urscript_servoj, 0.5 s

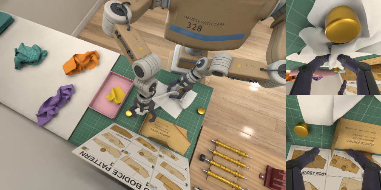R joints 112 19 -115 79 -64 0 63, 568 -216 859, 39 -1 -92, 5 100 1, 62, tips 0 -39 146, 0 39 147. L joints 81 0 -89 99 -58 -38 30, 393 -107 802, 39 -52 -76, 80 60 0, 7, tips 0 13 145, 0 -11 145. Torso joints 385. Base. Camera 674 -141 1522, -32 -15 -94, -24 97 -7
servoj([1.9617, 0.3361, -1.9985, 1.3793, -1.1235, 0.0031, 1.1080]) # right
rq_move(130) # right
set_thumb([0.000, -0.039, 0.146]) # right
set_index([0.000, 0.039, 0.147]) # right
servoj([1.4196, 0.0044, -1.5542, 1.7281, -1.0143, -0.6580, 0.5295]) # left
rq_move(241) # left
set_thumb([0.000, 0.013, 0.145]) # left
set_index([0.000, -0.011, 0.145]) # left
set_torso([0.385])
set_base([0.000, 0.000, 0.0000])

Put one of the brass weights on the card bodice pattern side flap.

servoj([2.0131, 0.6531, -2.0445, 1.6011, -0.9258, 0.0175, 0.6629]) # right
rq_move(129) # right
servoj([1.4578, 0.0112, -1.5156, 1.7720, -1.0877, -0.6384, 0.5992]) # left
rq_move(161) # left
set_thumb([0.000, 0.032, 0.146]) # left
set_index([0.000, -0.031, 0.146]) # left
set_base([0.000, 0.000, 0.0002])
